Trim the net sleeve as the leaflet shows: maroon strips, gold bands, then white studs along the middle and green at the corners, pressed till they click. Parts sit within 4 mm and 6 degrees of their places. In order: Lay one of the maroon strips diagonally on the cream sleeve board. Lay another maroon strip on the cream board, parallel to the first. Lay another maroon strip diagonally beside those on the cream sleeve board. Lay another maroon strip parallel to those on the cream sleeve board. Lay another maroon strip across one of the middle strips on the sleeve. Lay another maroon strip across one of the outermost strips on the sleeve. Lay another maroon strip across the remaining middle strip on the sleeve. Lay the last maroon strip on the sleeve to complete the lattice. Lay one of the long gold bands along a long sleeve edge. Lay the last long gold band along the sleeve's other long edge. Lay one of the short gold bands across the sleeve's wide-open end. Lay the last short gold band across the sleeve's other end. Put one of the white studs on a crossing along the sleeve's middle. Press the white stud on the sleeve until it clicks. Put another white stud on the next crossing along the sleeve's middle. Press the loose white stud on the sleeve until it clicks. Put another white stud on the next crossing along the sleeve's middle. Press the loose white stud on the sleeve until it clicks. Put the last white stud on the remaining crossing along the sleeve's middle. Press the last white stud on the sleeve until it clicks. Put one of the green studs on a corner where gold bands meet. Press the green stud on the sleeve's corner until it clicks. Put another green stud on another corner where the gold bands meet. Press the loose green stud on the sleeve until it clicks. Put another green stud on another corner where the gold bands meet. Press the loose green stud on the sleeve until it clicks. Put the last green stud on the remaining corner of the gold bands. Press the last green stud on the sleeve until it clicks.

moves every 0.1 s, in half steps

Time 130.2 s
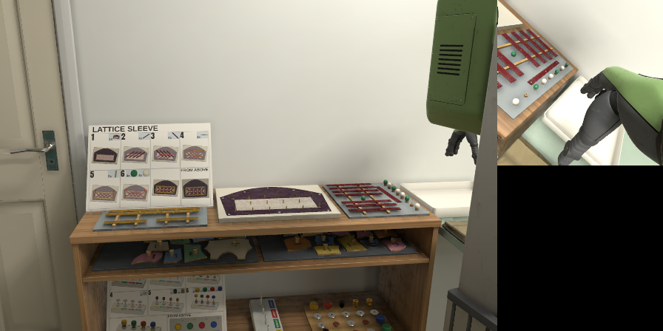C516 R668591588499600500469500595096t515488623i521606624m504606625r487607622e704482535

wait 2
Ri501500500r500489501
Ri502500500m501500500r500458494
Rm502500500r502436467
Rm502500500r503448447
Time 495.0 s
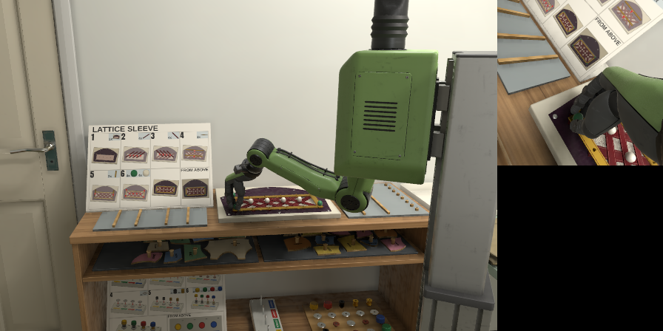C516 R486627579498600503440496580010t515534624i524557626m507560625r490540565e571603538

R500498500m500497499
R500496500i499498499r500500497
R500494500t500504499r500501498
R500492500
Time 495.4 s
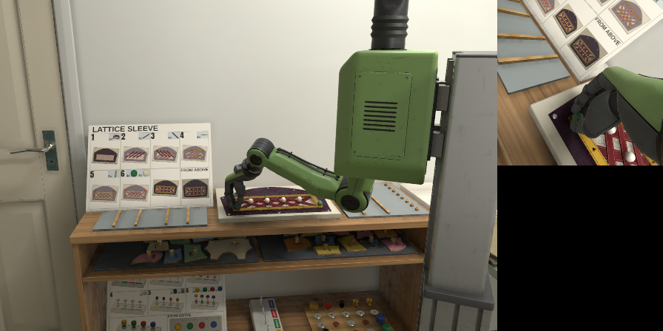C516 R487627579498600503440496580009t515534624i524558625m507560626r490540562e571603539

hold
hold
hold
R500494500500502500500m500498499
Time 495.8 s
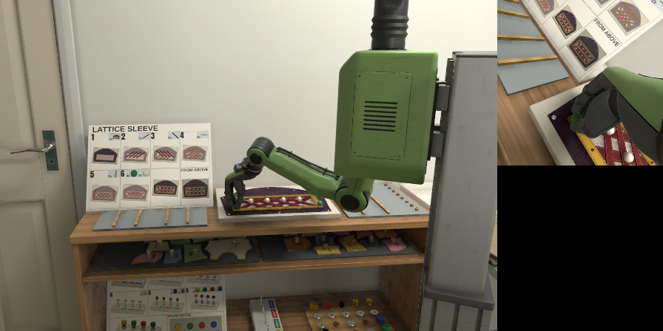C516 R487626579498600503440496580009t515535624i523557625m507559625r490541561e570603539

R500490497t500501500i500499500m500499500
R500488497t500499500i500501500m500501500
R499490499
R497486497t500496500i500504500m500504500
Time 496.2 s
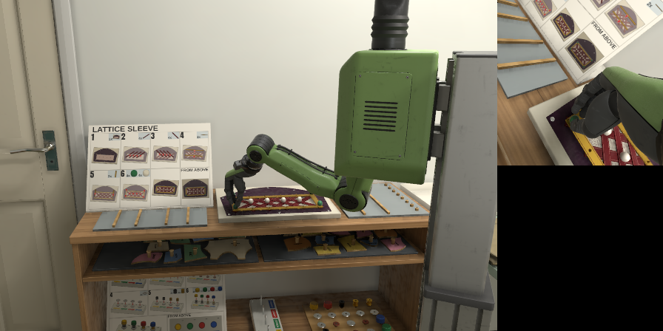C516 R486624579498600503441496581010t515534624i523558625m507559625r490541561e570603539

R493482493499500501500t500496500i500505500m500504500r500499503
R483474481496500504500t500488500i500513500m500512500r500499504
R471466470493498504500t500481500i500520500m500518500
R460454458491496505500m500516500r500500502
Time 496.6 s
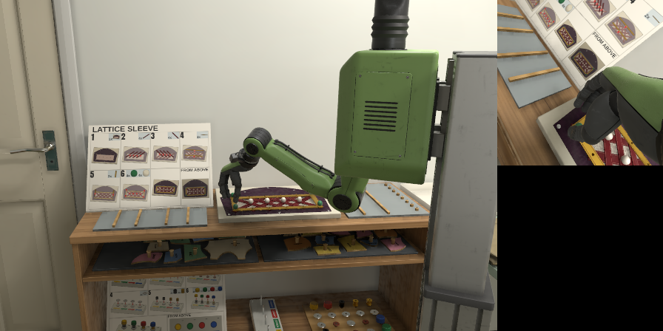C516 R482618574495600500440497580040t515520624i523574625m507574625r490540565e565603538

R452444446488496508500
R450436440485494508500r500500501
R454432439487492506500
R458430438488492508500
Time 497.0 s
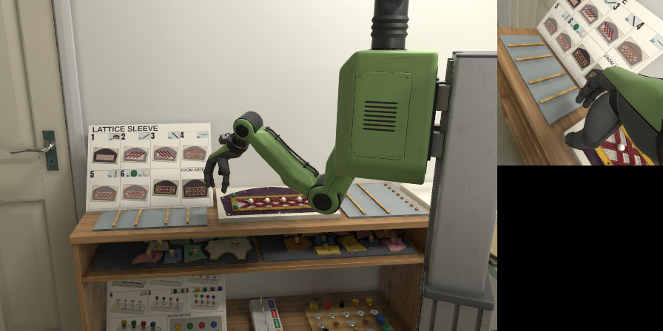C516 R472604562490599491437501577052t515513624i523580625m507580625r490540566e551602533

R463432440488492508500
R470444449490492506500
R480458462493494504500
R490478480
